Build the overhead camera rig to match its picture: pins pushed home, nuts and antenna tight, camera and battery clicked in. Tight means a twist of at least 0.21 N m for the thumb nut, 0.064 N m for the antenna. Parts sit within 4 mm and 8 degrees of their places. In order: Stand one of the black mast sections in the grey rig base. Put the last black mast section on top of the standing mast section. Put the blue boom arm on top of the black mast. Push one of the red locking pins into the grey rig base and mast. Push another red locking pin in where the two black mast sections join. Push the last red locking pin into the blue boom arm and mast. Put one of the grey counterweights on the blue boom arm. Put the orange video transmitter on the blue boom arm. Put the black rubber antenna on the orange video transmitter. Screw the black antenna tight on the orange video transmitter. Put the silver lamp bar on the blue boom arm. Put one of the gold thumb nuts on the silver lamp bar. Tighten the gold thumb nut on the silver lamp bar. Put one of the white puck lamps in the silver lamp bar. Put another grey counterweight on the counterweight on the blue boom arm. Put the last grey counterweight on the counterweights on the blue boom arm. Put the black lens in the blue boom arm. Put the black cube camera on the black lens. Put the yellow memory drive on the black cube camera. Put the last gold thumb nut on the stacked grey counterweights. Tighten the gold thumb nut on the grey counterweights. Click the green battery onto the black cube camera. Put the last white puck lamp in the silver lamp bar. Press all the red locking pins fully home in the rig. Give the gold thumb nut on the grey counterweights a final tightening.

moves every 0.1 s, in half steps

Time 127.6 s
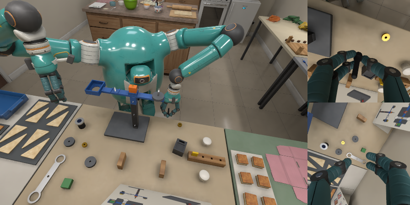C546 R419595342507598480534479408030t500476645i512523646m488523647e356572383 L524664384496598482599507512005t500513645i512487646m488494645e586569417

L486394568514440502500t500492497e495424551
L486392568514440502500e492428556
L489394568513440500500e491430562
L489394568512438499500e488434564
L486394568512438499500e486438568
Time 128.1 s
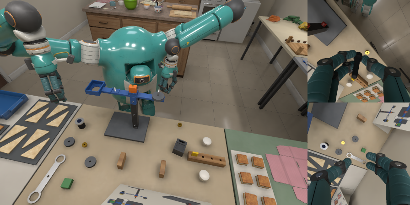C546 R419595342507598481534479408030t500476645i512523646m488523647e356572383 L520635403502600491577505563005t500513645i512487646m488494645e583550433

L486394568512438499500e484442572
L482392563510434497500
L475392554509428496500
R499500498 L462398533510424493500e466468508
L448408511508420491500e458480464
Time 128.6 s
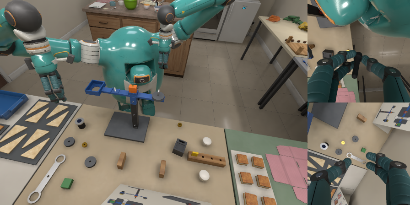C546 R419595342507598481534479408030t500476645i512523646m488523647e356572383 L513608417507600501523497597005t500513645i512487646m488495645e577537448

L433428477507418490500i500510496m500503499e439486425
L421446447506418488500e419486411
L414470422505424486500e396486410
L411486407504430485500e387494415
L413496400502436486500e386508418
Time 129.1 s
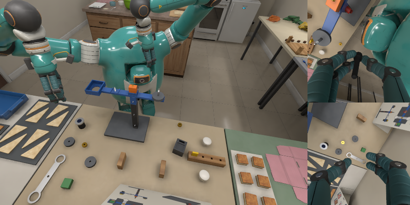C546 R419595342507598480534479408030t500476645i512523646m488523647e356571384 L492597400514598514455494589005t500513645i512487646m488494646e554534426

Re500498503 L418506399500440487500e385520426
L423514407499446486500
L434526422498454487500
L460542453498472491500
L484546479
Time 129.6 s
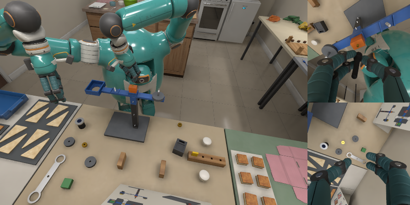C546 R419595341507598481534479408030t500476645i512523646m488523647e356571384 L476603381518596521424501565005t500513645i512487646m488494646e528540411

L501532494498498501500t500494498i500509496m500502499
Lt500495499i500508497m500501500
hold
Lt500495498
L499500498498500501500
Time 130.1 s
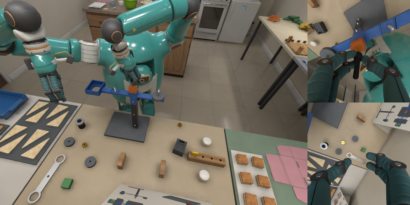C546 R419595342507598480534479408030t500476645i512523646m488523647e356571384 L476606381518596520424501565006t500514645i512487646m488494646e529542410

L498498501486500505500
L498498501476500511500e539484519
L498504501474500512500
L500514500482500509500
L498516501491500504500
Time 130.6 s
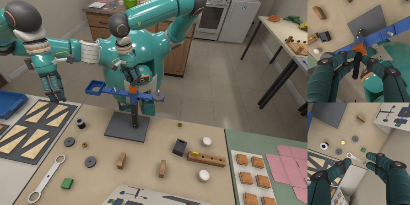C546 R419595342507598480534479408030t500476645i512523646m488523647e356571384 L476608381510599503423506564006t500514645i512487646m488494646e535538413

L500518500
L500512500
hold
Lt500493498i500509497
Lt500492497i500510496m500502499
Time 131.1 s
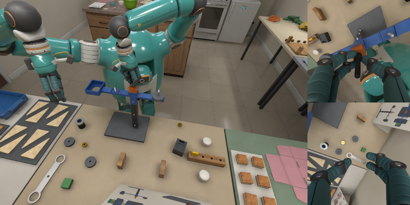C546 R419595342507598481534479408030t500476645i512523646m488523647e356571384 L476609381510599502423506564005t500513645i512488645m488495646e536539413

L502504499
L503490500
L506476501
L503476500t500493497i500509497m500501500
L500488500499500498500t500495498i500507497m500499500
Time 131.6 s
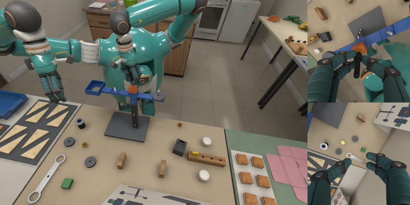C546 R419595342507598480534479408030t500476645i512523646m488523647e356571384 L476605381510599502423506564005t500513645i512488645m488494646e536538414

hold
hold
Lm500501500
L500506500500500503500
L501510502499500506500
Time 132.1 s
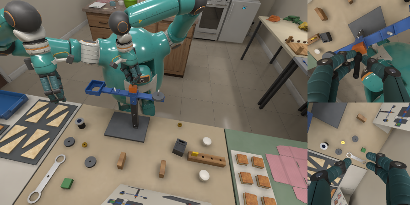C546 R419595342507598480534479408030t500476645i512523646m488523647e356571384 L476606381510600502423506564006t500513645i512487645m488494646e536538414

L501510502498500507500
L500510500496500505500
L500510500
L502510499
L500510500501500502500
